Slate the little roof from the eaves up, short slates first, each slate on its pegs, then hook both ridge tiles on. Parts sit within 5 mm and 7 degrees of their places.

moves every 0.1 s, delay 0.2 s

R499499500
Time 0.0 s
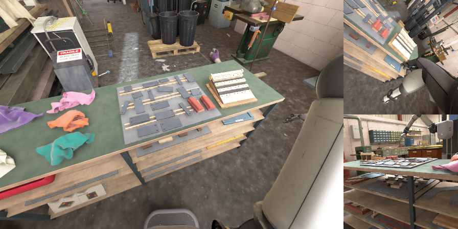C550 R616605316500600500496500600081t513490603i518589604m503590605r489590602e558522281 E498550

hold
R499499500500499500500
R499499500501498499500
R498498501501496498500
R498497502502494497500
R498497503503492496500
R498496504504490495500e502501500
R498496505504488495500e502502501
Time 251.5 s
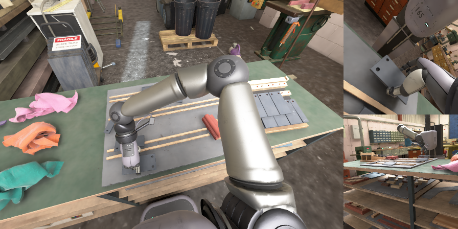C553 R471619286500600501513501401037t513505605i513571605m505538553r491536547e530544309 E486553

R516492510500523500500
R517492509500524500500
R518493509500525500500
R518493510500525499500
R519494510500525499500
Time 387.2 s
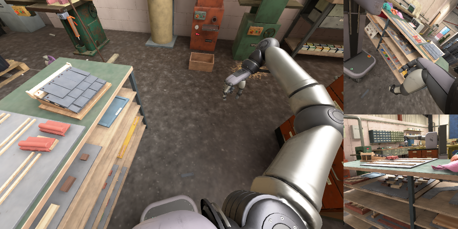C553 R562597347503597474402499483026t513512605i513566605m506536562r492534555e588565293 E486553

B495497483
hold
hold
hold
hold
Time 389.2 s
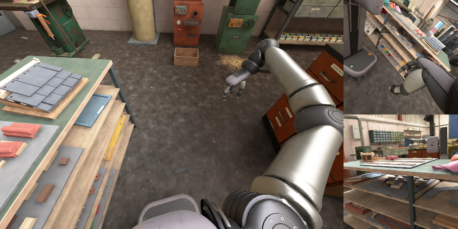C553 R562598347503597474402499483026t513512605i513566605m506536562r492534555e589565292 E486553

R500528499e500530500
R500529499e500530500
R499529499e500530500
R499529499e500530500
R499529500e499530500
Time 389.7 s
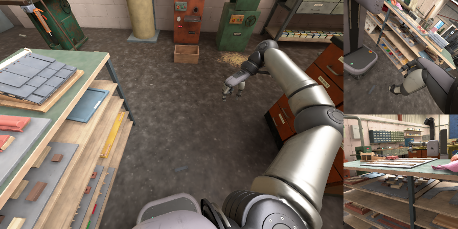C553 R562599347503597474402499483026t513512605i513566605m506536562r492534555e589566292 E486553

R499529500e500530500
R499525500e499526500
R499525499e500526500
R500526499e500527500
R500527499e500529500
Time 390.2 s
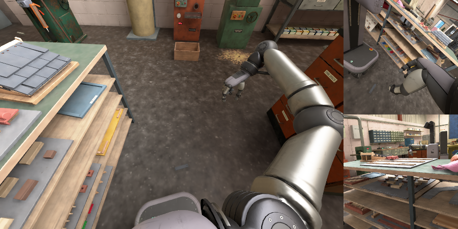C553 R562600347503597474402499483026t513512605i513566605m506536562r492534555e589566292 E486553

R500528499e500530500
R499528499e500530500
R499529499e500530500
R499530500e500530500
R499526500e500527500
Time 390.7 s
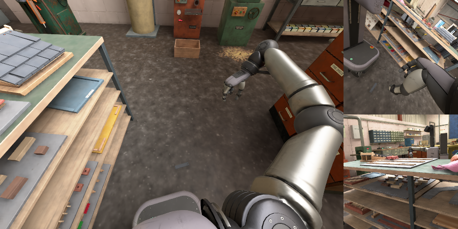C553 R562599347503597474402499483026t513512605i513566605m506536562r492534555e589566292 E486553

R499523500e500523500
R500520499e500520500
R500522499e500523500
R500523499e500525500
R499525499e500527500
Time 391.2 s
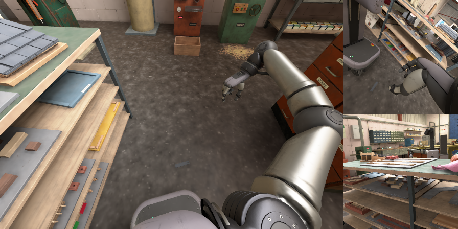C553 R562600347503597474402499483026t513512605i513566605m506536562r492534555e589566292 E486553

R499527500e500528500
R499524500e499525500
R499525500e499526500
R499525499e500527500
R499526499e500528500
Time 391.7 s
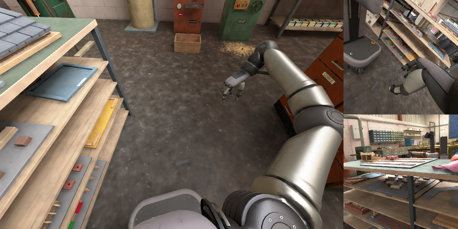C553 R562600347503597474402499483026t513512605i513566605m506536562r492534555e589566292 E486553

R500528499e500529500
R500529499e500530500
R500530500e500530500
R500526500e500528500
R499523500e500524500
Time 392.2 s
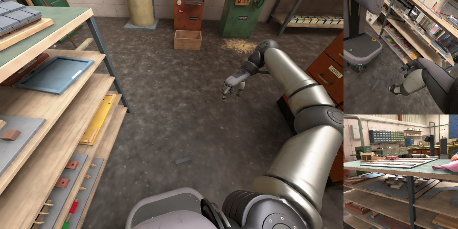C553 R562599347503597474402499483026t513512605i513566605m506536562r492534555e589566292 E486553

R499520499e500521500
R499517499e499521500
R500514499e500520500
R500509500e499514500
Re499508501
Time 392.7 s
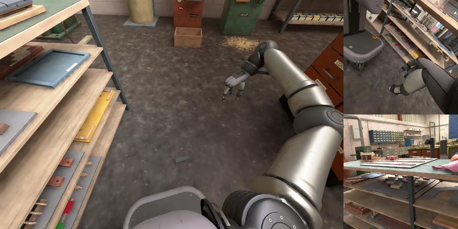C553 R562598347503597474402499483026t513512605i513566605m506536562r492534555e589566292 E486553

R499502500
hold
hold
hold
Rt500499500i500502500
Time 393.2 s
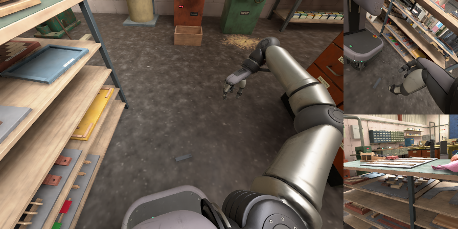C553 R562597347503597474402499483026t513512605i513566605m506536562r492534555e589565293 E486553

Rt500494501i500508501
Rt500485500i500517500
Rt500480499i500519499
Rt500482498i500515498
hold
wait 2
